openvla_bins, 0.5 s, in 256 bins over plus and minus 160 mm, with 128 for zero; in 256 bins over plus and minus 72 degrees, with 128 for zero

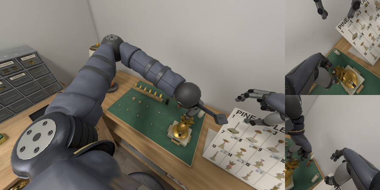R 360 51 351, -5 25 97, -8 -97 25, 59, tips 15 10 125, 24 83 125, 7 84 125, -10 40 66, -22 39 59. L 223 97 473, 0 70 71, -78 45 -44, 12, tips 16 -28 123, 15 -66 125, 7 -44 70, -10 -42 62, -21 -41 56. Base. Camera 612, 0 -70 -71

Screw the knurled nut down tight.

128 128 128 128 128 128 155 128 128 128 128 128 128 128 128 128 128 128 128 128 128 128 128 128 128 128 128 128 0 123 124 127 131 131 127 128 128 128 128 128 128 128 128 128 128 128 128
